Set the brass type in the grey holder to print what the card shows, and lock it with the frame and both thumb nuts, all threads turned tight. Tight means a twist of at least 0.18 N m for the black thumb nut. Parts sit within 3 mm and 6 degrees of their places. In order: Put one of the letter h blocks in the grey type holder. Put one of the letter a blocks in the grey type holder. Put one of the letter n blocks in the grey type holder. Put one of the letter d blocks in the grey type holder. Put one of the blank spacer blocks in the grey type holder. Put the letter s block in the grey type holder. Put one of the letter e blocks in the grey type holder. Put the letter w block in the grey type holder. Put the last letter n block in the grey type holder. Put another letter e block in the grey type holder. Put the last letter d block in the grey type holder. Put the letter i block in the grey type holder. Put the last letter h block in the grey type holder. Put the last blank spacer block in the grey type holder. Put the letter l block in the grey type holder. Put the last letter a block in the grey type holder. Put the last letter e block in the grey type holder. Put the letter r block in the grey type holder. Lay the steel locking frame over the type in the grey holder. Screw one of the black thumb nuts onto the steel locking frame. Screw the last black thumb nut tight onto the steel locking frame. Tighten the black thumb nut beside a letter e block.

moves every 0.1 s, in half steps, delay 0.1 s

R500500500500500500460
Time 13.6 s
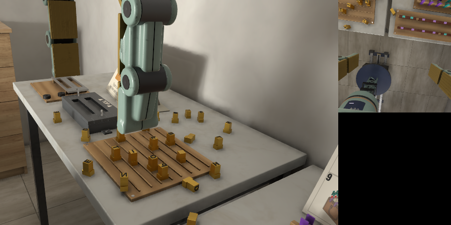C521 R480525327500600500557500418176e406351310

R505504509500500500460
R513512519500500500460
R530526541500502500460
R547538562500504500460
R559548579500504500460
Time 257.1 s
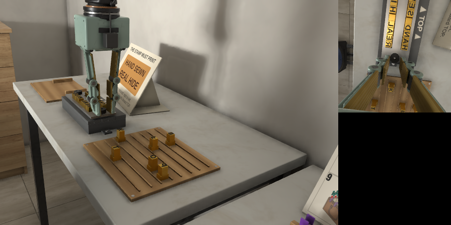C521 R456574451500600500582500557028e415394394

R488500503
R507500479
R520500465
R521500472
R511500494
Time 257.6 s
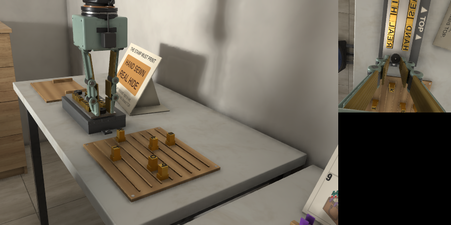C521 R457574449500600500582500557028e414393394

R491500520
R477500533
R480500526
hold
hold
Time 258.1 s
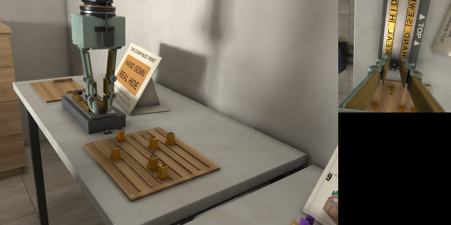C521 R454574453500600500582500557027e412394396

R496500498
R496500494
R510500478
R522500464
R521500472
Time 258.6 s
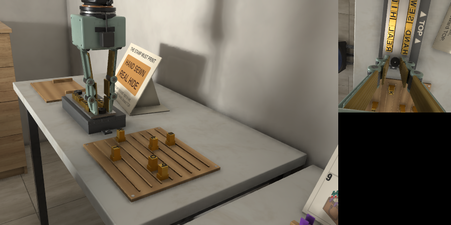C521 R455574451500600500582500557028e413394395

R511500496
R493500521
R478500534
R478500525
R489500504
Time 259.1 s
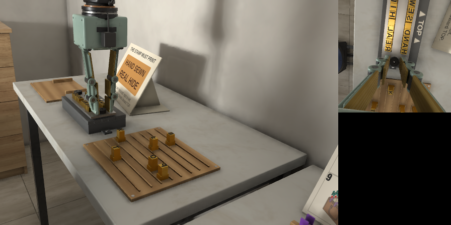C521 R454574453500600500582500557027e414394395

R508500477
R520500465
R520500474
R511500494
R494500519
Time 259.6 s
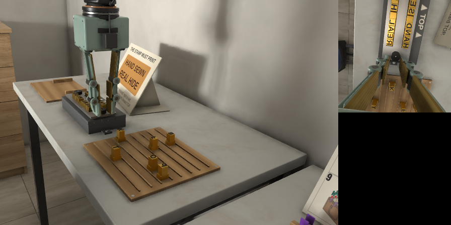C521 R457574449500600501582499557027e415393393

R480500535
R478500525
R488500503
R508500477
R520500465
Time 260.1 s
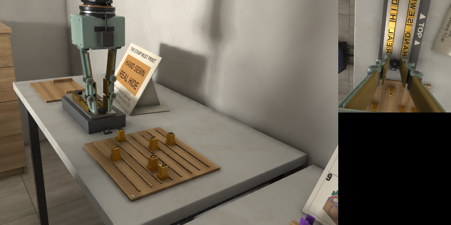C521 R454574453500600500582500557028e412394396

R521500472
R511500494
R495500522
R478500534
R478500525
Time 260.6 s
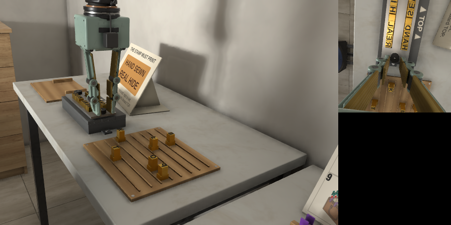C521 R456573451499600500582501557028e415394394

R488500503
R508500477
R520500465
R520500474
R511500494
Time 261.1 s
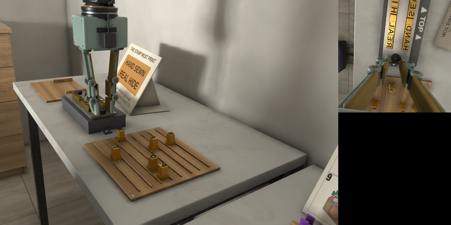C521 R457574449500600501582499557028e414393394

R495500522
R480500535
R478500525
R488500501
R507500479
